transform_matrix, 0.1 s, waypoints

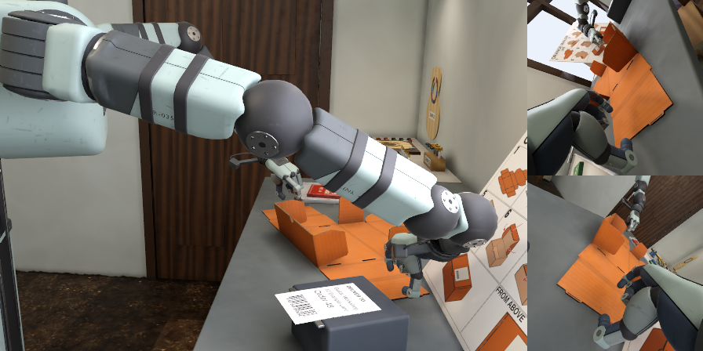R 570 -245 25, -7 21 -98, 8 98 20, 31, tips 13 9 91, 13 69 91, 5 37 62, -8 34 56. L 543 220 25, 28 -13 -95, -27 94 -20, 31, tips 13 -9 91, 13 -69 92, 5 -36 62, -8 -34 55. Base. Camera 166 -906 390, 26 94 -25, 97 -26 1
right matrix: -0.994 0.082 -0.066 0.570 0.067 0.975 0.210 -0.245 0.081 0.205 -0.975 0.025; gripper: 0.031; thumb: 0.013 0.009 0.091; index: 0.013 0.069 0.091; middle: 0.005 0.037 0.062; ring: -0.008 0.034 0.056
left matrix: -0.924 -0.265 0.276 0.543 -0.309 0.942 -0.129 0.220 -0.226 -0.205 -0.952 0.025; gripper: 0.031; thumb: 0.013 -0.009 0.091; index: 0.013 -0.069 0.092; middle: 0.005 -0.036 0.062; ring: -0.008 -0.034 0.055
base: 0.000 0.000 0.000

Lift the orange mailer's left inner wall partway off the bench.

right matrix: -0.994 0.089 -0.062 0.572 0.074 0.975 0.210 -0.244 0.079 0.205 -0.976 0.012; middle: 0.005 0.037 0.063
left matrix: -0.921 -0.272 0.279 0.544 -0.317 0.939 -0.130 0.220 -0.227 -0.209 -0.951 0.013; gripper: 0.032; index: 0.013 -0.070 0.091; middle: 0.005 -0.037 0.063; ring: -0.008 -0.034 0.054
